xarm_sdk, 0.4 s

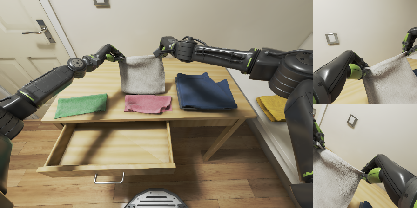R 714 -24 1022, 50 24 -83, 81 22 54, 0, tips 16 39 125, 21 53 126, 4 49 126, -13 47 122, -28 49 109. L 716 181 1001, 47 -62 -62, -76 6 -64, 0, tips 14 -43 124, 22 -53 126, 1 -50 127, -12 -47 122, -28 -49 110. Base. Head 0 49. Camera 103 1 1345, 66 0 -75, 0 -100 0
right.set_servo_cartesian([713.8, -23.7, 1021.8, 146.9, -4.8, 108.2])
right.set_gripper_position(0)
right.move_thumb(15.6, 38.9, 125.4)
right.move_index(21.1, 53.1, 126.4)
right.move_middle(3.8, 49.1, 126.3)
right.move_ring(-12.7, 46.8, 121.8)
right.move_little(-28.0, 49.5, 109.5)
left.set_servo_cartesian([715.7, 181.2, 1001.1, -134.1, -26.4, -119.4])
left.set_gripper_position(0)
left.move_thumb(13.8, -42.9, 123.9)
left.move_index(21.8, -53.1, 126.4)
left.move_middle(1.2, -50.2, 127.2)
left.move_ring(-12.5, -47.3, 121.9)
left.move_little(-27.8, -49.3, 109.6)
base.move(0.0, 0.0, 0.0)
head.move(0.1, 48.8)

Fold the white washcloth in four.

right.set_servo_cartesian([741.5, -24.4, 991.9, 143.2, -3.8, 107.6])
right.move_thumb(20.3, 78.5, 104.1)
right.move_index(18.9, 29.0, 114.8)
right.move_middle(5.2, 36.6, 118.9)
right.move_ring(-12.6, 46.4, 121.5)
right.move_little(-27.9, 49.5, 109.5)
left.set_servo_cartesian([744.0, 181.7, 971.2, -131.4, -21.5, -117.4])
left.move_thumb(19.8, -77.4, 105.0)
left.move_index(19.2, -30.1, 115.1)
left.move_middle(5.6, -37.1, 118.7)
left.move_little(-27.9, -49.3, 109.6)
base.move(0.2, 0.2, 0.0)
head.move(0.0, 48.8)
